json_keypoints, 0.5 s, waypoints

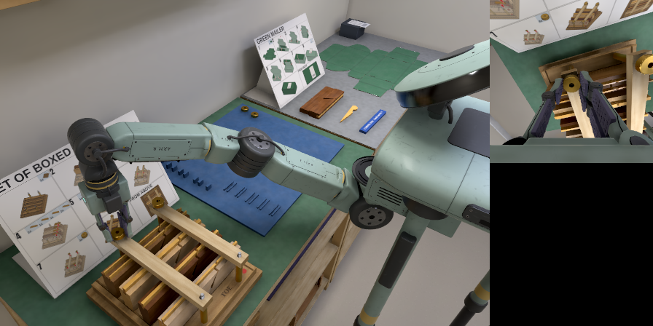R 636 493 168, -1 0 -100, -27 -96 0, 28. Base. Camera 92 779 831, 44 -63 -64, -80 -59 3
{"arm": {"points": [636.3, 493.4, 288.1, 642.0, 516.8, 168.1, 629.1, 470.1, 168.1]}, "base": [0.0, 0.0, 0.000]}

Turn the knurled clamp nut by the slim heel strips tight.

{"arm": {"points": [636.4, 492.7, 288.1, 657.2, 496.6, 168.1, 615.3, 489.1, 168.1]}}
